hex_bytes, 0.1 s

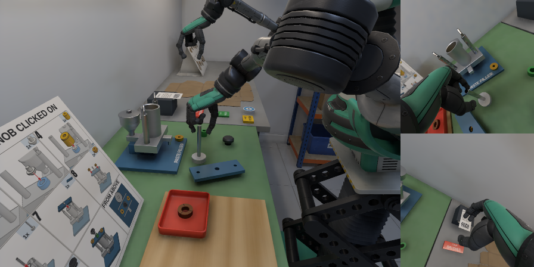R -30 151 927, 0 100 0, -96 0 27, 42, tips 15 18 124, 24 75 125, 6 76 125, -10 40 66, -22 39 59. L 5 312 637, -4 100 1, 99 4 -11, 18, tips 15 -21 125, 15 -66 126, 7 -43 74, -10 -40 66, -21 -39 59. Base. Camera 422, 1 46 89, 100 -2 0

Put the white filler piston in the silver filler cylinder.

8008008008008008008FA800800800800800800800800800800800800800800800800800800800800800E258017ED80080781C801800800800800800800800800800800800800
